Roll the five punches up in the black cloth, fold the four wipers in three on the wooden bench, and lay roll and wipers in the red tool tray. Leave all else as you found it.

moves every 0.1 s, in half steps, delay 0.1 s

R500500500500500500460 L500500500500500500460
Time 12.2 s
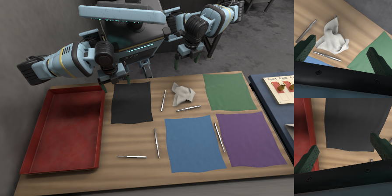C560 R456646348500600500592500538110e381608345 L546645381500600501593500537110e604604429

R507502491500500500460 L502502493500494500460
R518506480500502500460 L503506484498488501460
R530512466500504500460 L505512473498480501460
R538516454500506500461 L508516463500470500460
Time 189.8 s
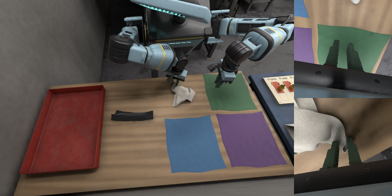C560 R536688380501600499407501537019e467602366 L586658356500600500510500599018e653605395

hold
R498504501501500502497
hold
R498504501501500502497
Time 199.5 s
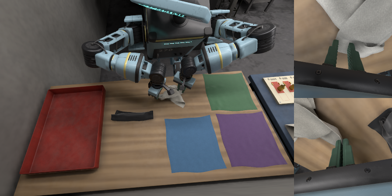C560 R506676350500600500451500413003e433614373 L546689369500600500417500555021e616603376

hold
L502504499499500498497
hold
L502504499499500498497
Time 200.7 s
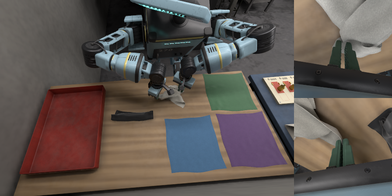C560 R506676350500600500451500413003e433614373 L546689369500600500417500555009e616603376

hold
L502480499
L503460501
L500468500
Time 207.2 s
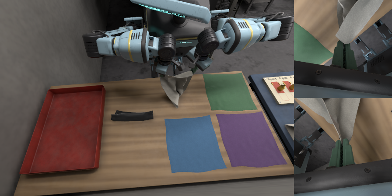C560 R514647369498598517465516408003e440601375 L558652377499599514441488580003e634597386

R507462525509496501500 L516454520511510502500
R509460524509496501500 L515452518511512502500
R510460526511496500500 L517452517511512502500
R509462524511494500500 L517452517512510504500
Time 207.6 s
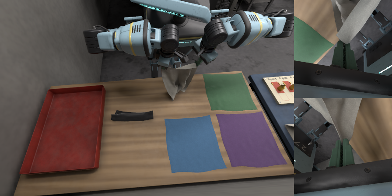C560 R516638375498597524468522408003e442597376 L562641381498597522448480583003e637596388

R509462524510494498500 L515454518512510504500e509490514
R508466523508496499500 L514458516510510503500
R507470519508498499500 L512464515508508504500
R506476515506498500500e508486505 L509470512507506502500
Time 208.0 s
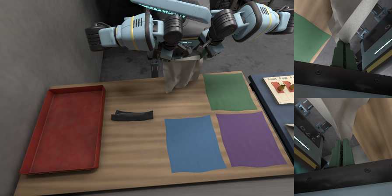C560 R518630380497595531472529409003e445595376 L565631385498595530456472585003e638594390

R504484511504498500500 L507480508504506500500
R502492506 L504490505503504501500
hold
R500500500
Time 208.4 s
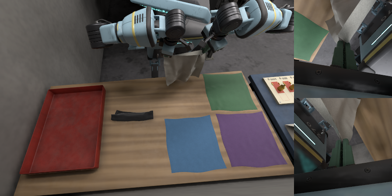C560 R518626383497594534473532409003e447593377 L567626387498594534460468586003e639594391

hold
hold
hold
hold
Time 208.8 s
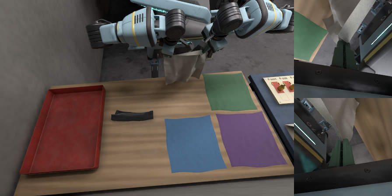C560 R518626383497594534473532409003e447593377 L567626387497594534460468586003e639594391

hold
hold
hold
hold
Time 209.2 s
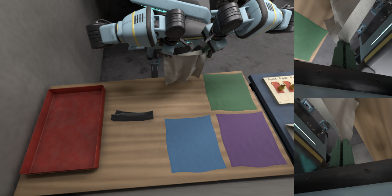C560 R518626383497594534473532409003e447593377 L567626386497594534460468586003e639594391

hold
hold
hold
hold
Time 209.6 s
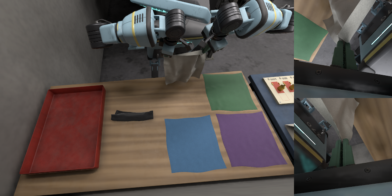C560 R518626383497594534473532409003e447593377 L567626387497594534460468586003e639594391

hold
hold
hold
hold
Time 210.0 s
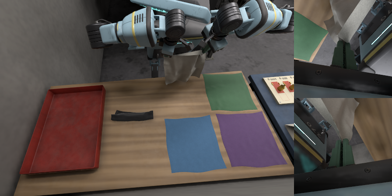C560 R518626383497594534473532409003e447593377 L567626387497594534460468586003e639594391

hold
hold
hold
hold
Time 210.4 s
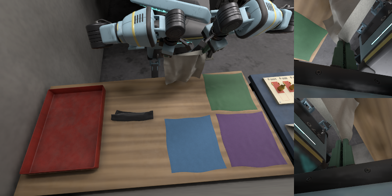C560 R518626383497594534473532409003e447593377 L567626387497594534460468586003e639594391

hold
hold
hold
hold
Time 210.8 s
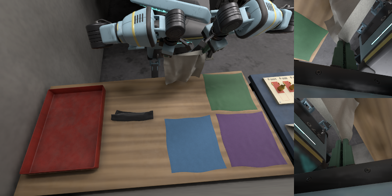C560 R518626383497594534473532409003e447593377 L567626387497594534460468586003e639594391

hold
hold
hold
hold
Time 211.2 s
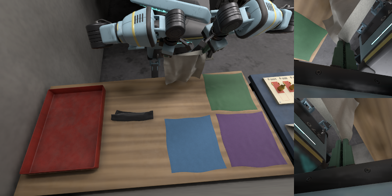C560 R518626383497594534473532409003e447593377 L567626387497594534460468586003e639594391

hold
hold
hold
hold
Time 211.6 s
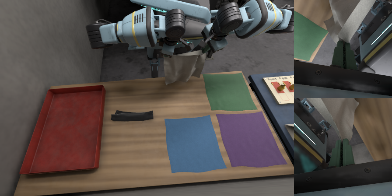C560 R518626383497594534473532409003e447593377 L567626387497594534460468586003e639594391

R498500505503492497500 L501504508505502502500
R497500510509486495500 L502510516512506504500
R496500512512478491500 L502518523519512506500
R493498515513472489500 L503522525522514507500
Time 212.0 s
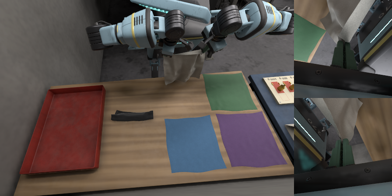C560 R518626384497593538480536409003e446594376 L567628389497592540463462585003e640595390

R492500518515472488500 L504528516520512508500
R494500517517472487500 L503530501517510506500
R496504512517472487500 L503530486512506504500
R495508504514474486500 L504528475507502502500
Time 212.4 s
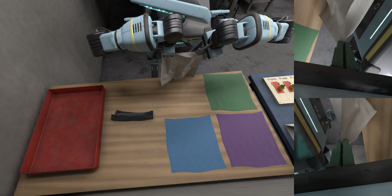C560 R516626388496588547504547412003e446599373 L567634391496585553473449581003e641602387

R496516489513478489500e501526487 L502524470
R499522473510486492500 L501522468502500499500
R502526465508492497500 L501524468e495508493
R503526461 L503524469
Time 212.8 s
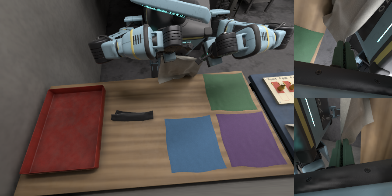C560 R516630384496584554520554418003e446606370 L568639384496583555473446580003e640607384

R503526461502500499500 L503522469500500500500
R503526461 L503522469
R503528461e509506495 L501522468
R504528460e508494499 L501522468500500500500
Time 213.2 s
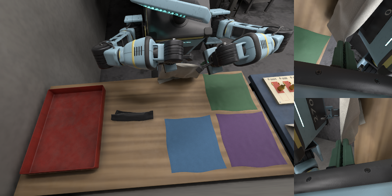C560 R516636375496583556520555419003e448611367 L569644378496583555473446580003e639610382

R503526463500500500500e510494498 L503524469
R503526463e512496498 L503524469
R503528461e512496498 L503522467
R503528461e513502495 L503522467
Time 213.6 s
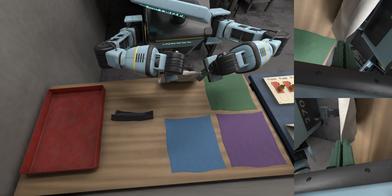C560 R517642367496583556520556420003e450610367 L569650371496583556473445579003e637613380

R503528463e516508492 L502522470
R503528463e517504494 L502524470
R503528463e519498495 L503524469
R503528463498500501500e519502495 L503524469e489502493
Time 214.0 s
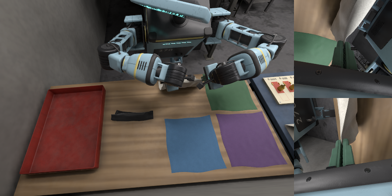C560 R518648359496583556520556420003e454611366 L570655364496583556473445579003e635616378

R501530463e518510491 L502526470e483492495
R502532465 L502526470498500501500e485498493
R502532465 L502524470
R504532464498500501500 L503526469497500499500
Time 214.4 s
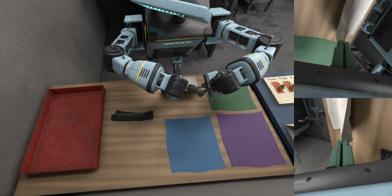C560 R519655350496583556520556419003e458612364 L570660357496583555473446580003e632616376

R504534464e523510494 L502526470
R502532465e523500498 L502526471498500501500
R502532465497500499500e522504496 L502528471498500501500
R503534467496500500500 L502528471496500500500
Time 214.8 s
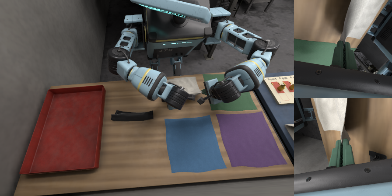C560 R519662343496583555520555419003e463615362 L571666350496584554473447580003e628619374

R501536468 L502528471
R501536468496500500500 L502528471
R503536469 L502530471496500500500
R504536471496500500500 L503528473
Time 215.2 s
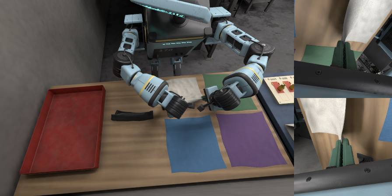C560 R520670335496585553520553417003e467619361 L571672344496585553473448581003e625623372

R502534471496500500500 L502526476496500500500
R502528476496498500500 L501522478
R501522480 L500518483498500501500
R501516487498500501500 L500512489498500501500
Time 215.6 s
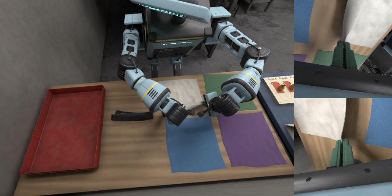C560 R520677330496586551521550416003e472623360 L571678339496586551473450582003e622626371

R500510494 L500506496
hold
L500500500
hold
R500498500497500499500 L500500500498500501500
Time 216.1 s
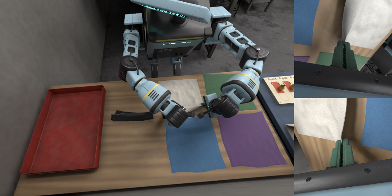C560 R520678328496586550520550416003e474625359 L571679338496587550473451583003e621627371

R500496504493500498500 L501498502494502500500
R499492509487500500500 L500496504489502500500
R499488513480502499500 L498496507483502500500
R500486517476502498500 L499494509478502499500
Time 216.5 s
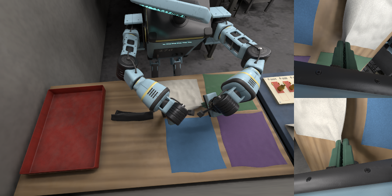C560 R520678329496589546521545413003e470623360 L571679338497589546474455585003e623625371

R499484520476502498500 L499494509478502499500e532476516
R499486520475500496500 L499494509477502500500e529476515
R499486520473500497500e458462518 L500496511477502500500e530478519
R497488520474502499500e465460519 L500494511476502498500
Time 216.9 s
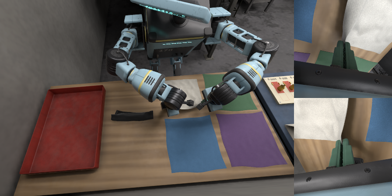C560 R520675333498596528520528406003e459616363 L571678340497595531475470592003e630621374

R498488522474502499500e466468519 L500494511478502498500
R498492522475500496500e466474519 L500498511478502499500
R499492522475500496500e469474520 L499498513477502500500
R498492524474502499500 L499496513476502498500
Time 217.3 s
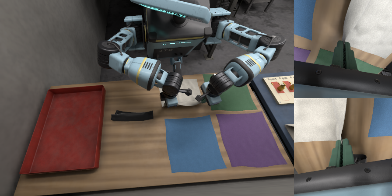C560 R519672338499600508520508402003e452608367 L571677343499599513476487596003e636617378

R497496527474502499500 L499498513478502498500
R497498527475502496500 L499498513478502498500
R499502526475500496500 L499500515478502498500
R499506526476500498500 L499500515478504498500
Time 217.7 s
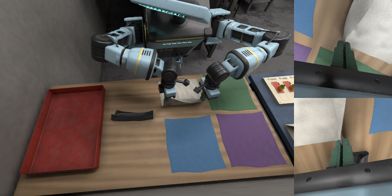C560 R519671344501599488518488402003e446603371 L571676346500600495478505597003e640614381

R498510529478502498500e489498506 L501502515476504498500
R497512527478502498500e487510500 L499506515476502498500
R499512526478500498500e493508498 L499508515478502498500
R499514526480500499500 L499508515478502498500
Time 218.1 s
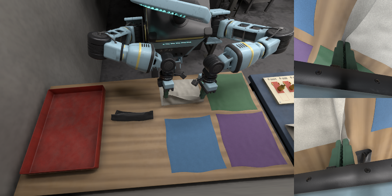C560 R519673350503595470517470406003e443602373 L571677349502597477480523595003e643611383

R498516524482502498500 L500510517478502498500
R498520524482502498500 L501514519478502498500
R498522522485500499500 L498514518478502498500
R498524522487500500500 L498518518480502497500
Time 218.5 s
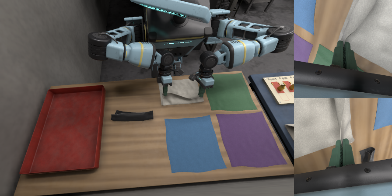C560 R518677355504590456515456411003e444602372 L571679353503592461482539590003e643611384

R499522520487500500500 L500518517483502495500
R499518515489500500500 L500516513487502499500
R498514511493500498500 L500512511489502500500e492498496
R499512509496500500500 L499508509493502498500e490500495
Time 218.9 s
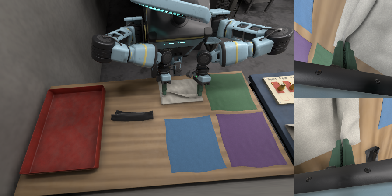C560 R518681359504585448515448416003e448604370 L570683356504586449484551584003e642612383

Le492502496
L500502500
R500500500500500500500
L500500500
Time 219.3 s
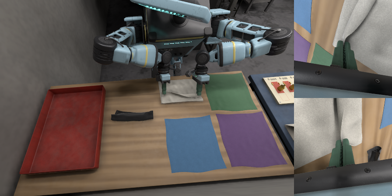C560 R518683360504584446515446417003e449605369 L570684357504584446485554583003e640612382

R498500501500500500525 L500500500498500501535
hold
L501500502
R501498502 L499498503
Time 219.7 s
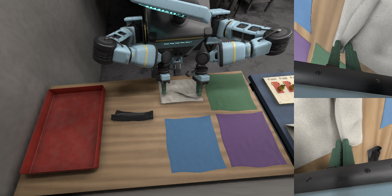C560 R518683360504584446515446417003e449605369 L570684357504584445485555583019e641612382

R501498502502500499500 L499496503
hold
R500500500 L501498502
hold
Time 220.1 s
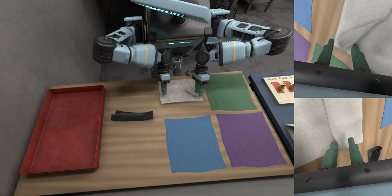C560 R518683361504585447515447417028e448605369 L570683358504584445485555582038e641612382

hold
hold
hold
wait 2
R499498503504500500500 L499500496508500499500
